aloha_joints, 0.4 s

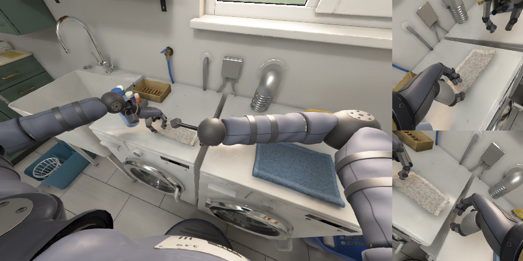R joints 85 13 -96 115 -137 91 -72, 456 57 80, 3 12 -99, 100 -4 2, 25, tips 15 27 125, 24 67 125, 6 67 125, -10 40 66, -22 39 60. L joints 57 73 -67 111 86 -46 -1, 496 271 55, -4 -12 -99, -81 59 -4, 25, tips 15 -27 124, 23 -66 125, 6 -67 125, -10 -41 65, -21 -39 59. Torso joints 677. Base. Head 12 50. Camera 125 16 534, 63 13 -77, 21 -98 0
[1.000, 1.282, -1.178, 1.943, 1.494, -0.795, -0.010, 0.26, 0.015, -0.027, 0.124, 0.023, -0.066, 0.125, 0.006, -0.067, 0.125, -0.010, -0.041, 0.065, -0.021, -0.039, 0.059, 1.475, 0.236, -1.675, 2.016, -2.383, 1.580, -1.254, 0.26, 0.015, 0.027, 0.125, 0.024, 0.067, 0.125, 0.006, 0.067, 0.125, -0.010, 0.040, 0.066, -0.022, 0.039, 0.060, 0.677, 0.000, 0.000, 0.000, 0.209, 0.873]

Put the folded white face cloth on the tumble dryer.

[1.027, 1.212, -1.140, 1.855, 1.717, -0.914, -0.415, 0.25, 0.015, -0.027, 0.124, 0.024, -0.067, 0.125, 0.006, -0.066, 0.125, -0.010, -0.040, 0.066, -0.022, -0.039, 0.059, 1.559, 0.492, -1.594, 2.229, -2.260, 1.608, -1.359, 0.25, 0.015, 0.027, 0.125, 0.024, 0.067, 0.126, 0.006, 0.067, 0.125, -0.010, 0.041, 0.065, -0.021, 0.039, 0.059, 0.679, 0.000, 0.000, 0.000, 0.210, 0.873]
